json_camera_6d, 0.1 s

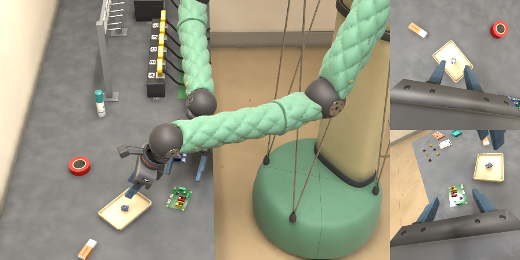R -33 124 1844, -25 96 -16, -95 -21 24, 80. L -173 153 1762, -48 61 63, 7 -69 72, 44. Camera 1434, -1 -72 -69
{"right": {"position": [-0.033, 0.124, 1.844], "rotation": [-0.199, -0.210, -0.957, -0.948, -0.207, 0.242], "gripper": 0.080}, "left": {"position": [-0.173, 0.153, 1.762], "rotation": [-0.872, -0.392, -0.292, 0.068, -0.689, 0.722], "gripper": 0.044}}

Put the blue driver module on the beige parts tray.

{"done": true}
